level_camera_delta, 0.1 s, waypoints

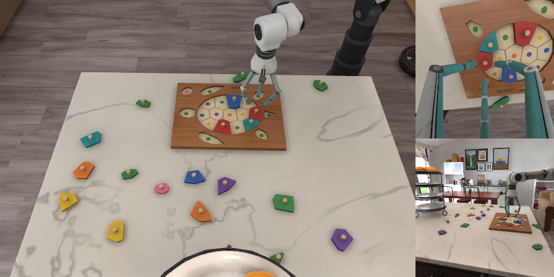R 175 917 860, 1 100 0, -77 0 64, 50, tips 0 -31 200, 27 16 200, -27 16 199. Base. Camera 1013, 0 80 60, 100 0 0

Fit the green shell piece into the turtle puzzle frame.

R499500500500500500501t500500500i500500500m500500500 B521504485
